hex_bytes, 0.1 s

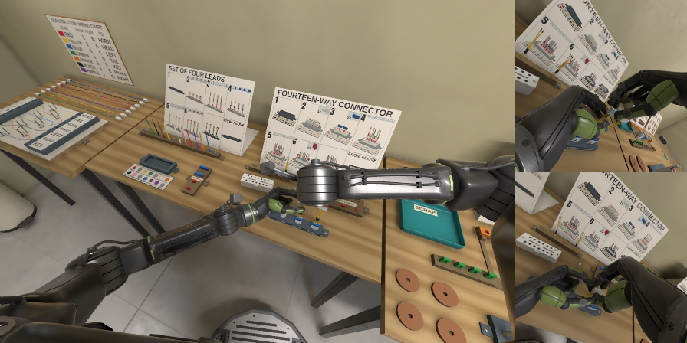R 132 481 324, -1 100 2, 44 -1 90, 13, tips 15 32 124, 24 61 125, 6 60 125, -10 40 66, -22 39 59. L 128 520 323, 96 4 -27, -27 -1 -96, 12, tips 15 -34 125, 24 -60 126, 7 -60 125, -10 -40 66, -21 -39 59. Base. Head 6 49. Camera 1427, 0 75 66, 100 0 0

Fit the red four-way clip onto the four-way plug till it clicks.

7FE7FB7D2800800800DC0800800800800800800800800800800800800800800800800800800800800800E0A800800800800800800800800800800800800800800800800800800800800
